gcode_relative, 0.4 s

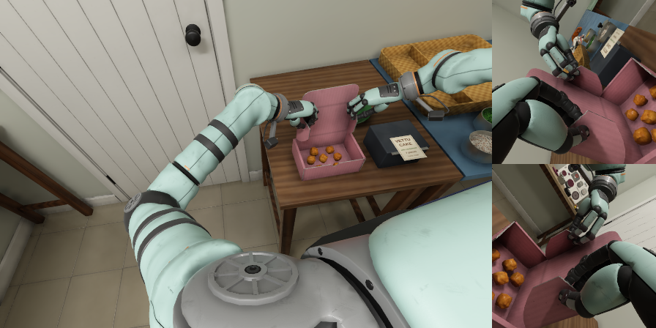R 434 -159 151, 31 21 -93, 30 90 31, 2, tips 13 34 102, 18 47 103, 4 50 104. L 458 -22 151, 22 -31 -92, 4 95 -31, 2, tips 13 -34 102, 18 -47 103, 3 -51 104. Base. Camera 50 226 614, 59 -11 -80, -30 -95 -9

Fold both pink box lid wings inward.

T1 G91 G1 X-6.6 Y0.9 Z-4.0 A-0.8 B-2.5 C-0.7 S5.0
T1 M100 (thumb) -0.1 -4.0 1.8
T1 M100 (index) 0.0 2.5 1.2
T1 M100 (middle) 0.0 1.0 1.0
T2 G91 G1 X-6.4 Y1.0 Z-3.2 A0.2 B-2.5 C0.7 S0.1
T2 M100 (thumb) -0.7 -1.2 -0.2
T2 M100 (index) 0.0 1.1 0.4
T2 M100 (middle) 0.0 2.5 0.0
